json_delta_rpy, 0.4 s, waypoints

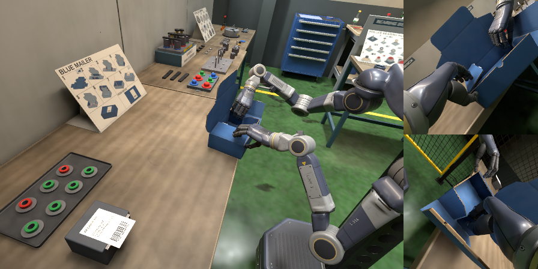R 528 -269 898, 25 12 -96, 3 99 13, 0, tips 15 41 124, 20 54 126, 4 52 124, -12 51 121, -28 49 108. L 494 -39 931, 49 -23 -84, -69 50 -53, 39, tips 16 -27 124, 20 -78 125, 4 -82 125, -13 -86 121, -27 -88 109. Base. Camera 549 683 1481, 13 -78 -61, -97 -22 8

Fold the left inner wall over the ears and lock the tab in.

{"right": {"position": {"x": 0.4, "y": 0.6, "z": -1.8}, "rotation": {"roll": 0.1, "pitch": 0.3, "yaw": 0.1}, "thumb": {"thumb_x": 2.0, "thumb_y": 22.2, "thumb_z": -10.0}, "index": {"index_x": -0.8, "index_y": -22.8, "index_z": -11.9}, "middle": {"middle_x": 0.3, "middle_y": -3.9, "middle_z": -1.9}, "ring": {"ring_x": 0.1, "ring_y": -0.9, "ring_z": -0.4}, "little": {"little_x": 0.4, "little_y": -1.1, "little_z": -0.9}}, "left": {"position": {"x": 6.7, "y": -5.5, "z": -2.4}, "rotation": {"roll": 1.1, "pitch": -0.6, "yaw": -1.8}, "grip": 0.21, "thumb": {"thumb_x": -0.7, "thumb_y": -2.6, "thumb_z": -1.1}, "index": {"index_x": 0.4, "index_y": 12.3, "index_z": -1.0}, "middle": {"middle_x": 0.0, "middle_y": 13.3, "middle_z": -0.4}, "ring": {"ring_x": 0.0, "ring_y": 19.7, "ring_z": 0.1}, "little": {"little_x": 0.0, "little_y": 20.1, "little_z": 0.3}}, "base": {"forward": 0.1, "left": 0.2, "turn_left": 0.0}}
